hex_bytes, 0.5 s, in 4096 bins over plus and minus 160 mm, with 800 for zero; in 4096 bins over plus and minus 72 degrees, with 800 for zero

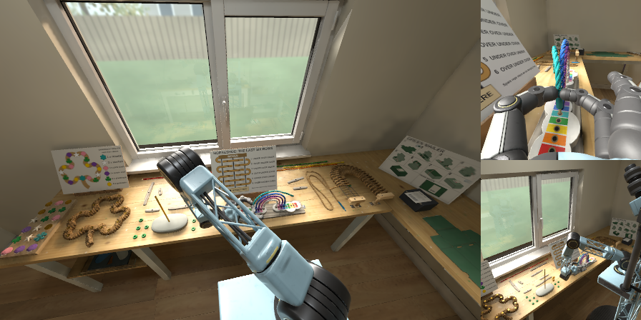R 78 815 547, 95 3 31, 30 6 -95, 1, tips 0 -17 161, 30 94 176, 0 8 160, -30 94 176. Base. Camera 905, 0 65 76, 100 0 0

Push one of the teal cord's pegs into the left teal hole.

78D80B860800800800FFF8008287E78008008008007C07BE800800800800800800
